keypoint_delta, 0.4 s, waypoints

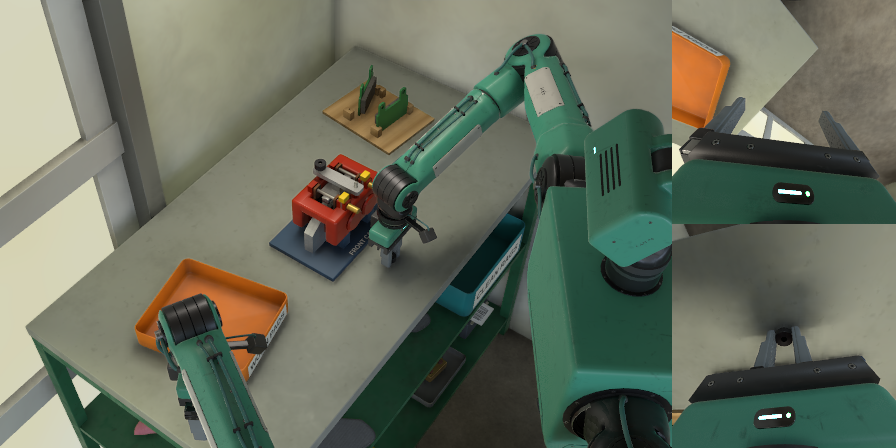R 115 1399 1162, 0 100 1, -58 1 -81, 23. L -207 1213 710, 0 100 0, -6 0 -100, 110. Base. Camera 1415, 0 74 67, 100 0 0

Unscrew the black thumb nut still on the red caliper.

R500502500508500511492501488 L500500500500500500500500500 B500500500
